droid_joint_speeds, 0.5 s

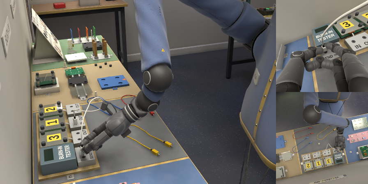R joints 127 -2 -130 124 -59 -39 -45, 752 92 74, 80 10 -59, -7 -96 -26, 0, tips 0 -7 171, 15 18 179, -15 -25 119. Torso joints 567. Base. Camera 579 1049 720, -1 -91 -42, -100 2 -4

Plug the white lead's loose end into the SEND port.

[-0.11, 0.04, 0.05, -0.01, -0.10, -0.06, -0.01, 1.00, 0.000, 0.000, 0.000, 0.000, 0.000, 0.000, 0.000, 0.000, 0.000, -0.001, 0.000, 0.000, 0.000]
